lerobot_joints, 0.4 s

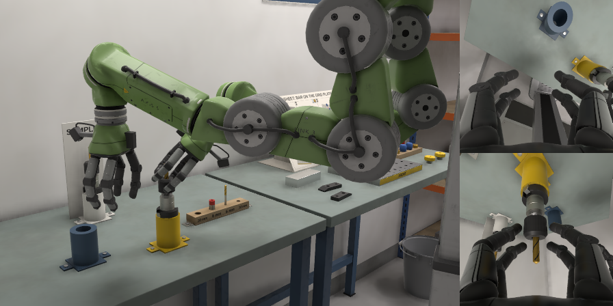R joints -28 -21 57 85 30 -94 -65, 534 55 1031, 58 35 -74, -52 86 0, 44, tips 18 -31 147, 18 30 147, -18 26 146, -18 -25 146. L joints 6 -11 95 28 121 146 -144, 516 241 1046, 0 0 -100, 18 -98 0, 57, tips 18 37 147, 18 -37 146, -18 -36 146, -18 36 146. Torso joints 779. Base. Camera -98 909 1362, 46 -85 -25, -88 -47 1
{"right_j1.pos": -28.2, "right_j2.pos": -21.1, "right_j3.pos": 56.8, "right_j4.pos": 84.9, "right_j5.pos": 29.9, "right_j6.pos": -93.5, "right_j7.pos": -64.7, "right_grip.pos": 35, "right_thumb_x.pos": 18.4, "right_thumb_y.pos": -30.7, "right_thumb_z.pos": 146.7, "right_index_x.pos": 18.4, "right_index_y.pos": 29.8, "right_index_z.pos": 146.6, "right_middle_x.pos": -18.4, "right_middle_y.pos": 25.7, "right_middle_z.pos": 145.9, "right_ring_x.pos": -18.4, "right_ring_y.pos": -25.4, "right_ring_z.pos": 145.6, "left_j1.pos": 5.6, "left_j2.pos": -10.9, "left_j3.pos": 94.8, "left_j4.pos": 28.2, "left_j5.pos": 121.3, "left_j6.pos": 146.0, "left_j7.pos": -143.9, "left_grip.pos": 46, "left_thumb_x.pos": 18.1, "left_thumb_y.pos": 36.6, "left_thumb_z.pos": 146.6, "left_index_x.pos": 18.4, "left_index_y.pos": -36.8, "left_index_z.pos": 146.5, "left_middle_x.pos": -18.4, "left_middle_y.pos": -36.4, "left_middle_z.pos": 146.4, "left_ring_x.pos": -18.4, "left_ring_y.pos": 36.3, "left_ring_z.pos": 146.3, "t1.pos": 778.7, "forward.pos": 0.0, "left.pos": 0.0, "turn_left.pos": 0.0}

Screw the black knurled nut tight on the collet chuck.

{"right_j1.pos": -28.6, "right_j2.pos": -11.1, "right_j3.pos": 64.2, "right_j4.pos": 68.0, "right_j5.pos": 40.0, "right_j6.pos": -116.4, "right_j7.pos": -53.3, "right_grip.pos": 37, "right_thumb_x.pos": 18.4, "right_thumb_y.pos": -31.1, "right_thumb_z.pos": 146.6, "right_index_x.pos": 18.4, "right_index_y.pos": 31.8, "right_index_z.pos": 146.5, "right_middle_x.pos": -18.4, "right_middle_y.pos": 31.1, "right_middle_z.pos": 146.5, "right_ring_x.pos": -18.4, "right_ring_y.pos": -30.7, "right_ring_z.pos": 146.2, "left_j1.pos": 5.6, "left_j2.pos": -11.0, "left_j3.pos": 94.8, "left_j4.pos": 28.2, "left_j5.pos": 121.3, "left_j6.pos": 146.1, "left_j7.pos": -144.0, "left_grip.pos": 46, "left_thumb_x.pos": 18.0, "left_thumb_y.pos": 36.8, "left_thumb_z.pos": 146.6, "left_index_x.pos": 18.4, "left_index_y.pos": -37.2, "left_index_z.pos": 146.5, "left_middle_x.pos": -18.4, "left_middle_y.pos": -36.7, "left_middle_z.pos": 146.4, "left_ring_x.pos": -18.4, "left_ring_y.pos": 36.4, "left_ring_z.pos": 146.3, "t1.pos": 778.7, "forward.pos": 0.1, "left.pos": -0.1, "turn_left.pos": 0.0}
